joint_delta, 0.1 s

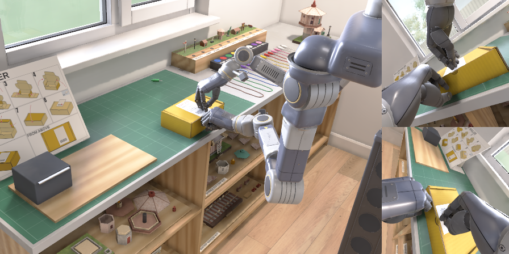R joints 12 33 -30 83 38 -76 -30, 547 -46 838, 5 5 -100, 62 78 7, 0, tips 9 47 119, 19 45 124, 1 52 126, -13 51 122, -28 53 110. L joints -28 5 -22 83 -74 -56 89, 510 -8 793, 65 3 -76, -75 -16 -64, 0, tips 15 -37 125, 16 -59 126, 6 -44 74, -10 -40 66, -22 -39 59. Torso joints 547. Base. Camera -250 1116 1572, 51 -70 -50, -78 -62 6

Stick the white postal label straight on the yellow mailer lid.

R513520494520509470523501t502509494i503497499m502495498r500501500l500501500 L501461500557498493476506t500503500i498493501m500500500r500500500l500500500 T501 B500500500
